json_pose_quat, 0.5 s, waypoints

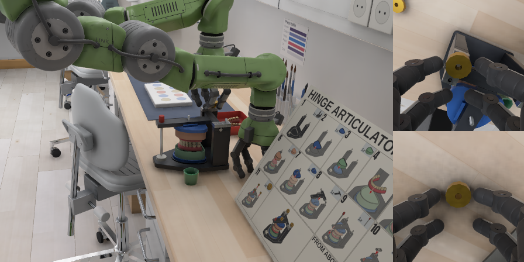R 572 -67 867, 0 0 -100, 53 -85 0, 32, tips 19 -25 147, 18 23 146, -18 23 146, -18 -24 146. L 501 103 994, 0 0 -100, 33 -94 0, 31, tips 18 23 146, 18 -24 147, -18 -14 144, -18 14 144. Base. Camera 150 -924 1396, 27 87 -41, 96 -28 4
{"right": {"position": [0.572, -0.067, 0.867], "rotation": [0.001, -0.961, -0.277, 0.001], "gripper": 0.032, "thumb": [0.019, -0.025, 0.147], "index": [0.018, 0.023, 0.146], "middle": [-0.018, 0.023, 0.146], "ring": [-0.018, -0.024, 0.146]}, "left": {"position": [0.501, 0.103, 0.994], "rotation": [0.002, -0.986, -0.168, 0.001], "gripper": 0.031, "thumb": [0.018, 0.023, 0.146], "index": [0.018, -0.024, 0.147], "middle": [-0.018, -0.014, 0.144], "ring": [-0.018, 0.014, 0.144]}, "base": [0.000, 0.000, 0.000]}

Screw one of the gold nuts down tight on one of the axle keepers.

{"right": {"position": [0.573, -0.066, 0.868], "gripper": 0.031, "thumb": [0.019, -0.023, 0.147], "index": [0.018, 0.023, 0.147], "middle": [-0.018, 0.023, 0.147], "ring": [-0.018, -0.024, 0.147]}, "left": {"position": [0.517, 0.092, 0.994], "rotation": [0.001, -0.731, -0.682, 0.004], "gripper": 0.032, "thumb": [0.018, 0.024, 0.146], "index": [0.018, -0.023, 0.147], "middle": [-0.018, -0.023, 0.147], "ring": [-0.018, 0.022, 0.147]}}
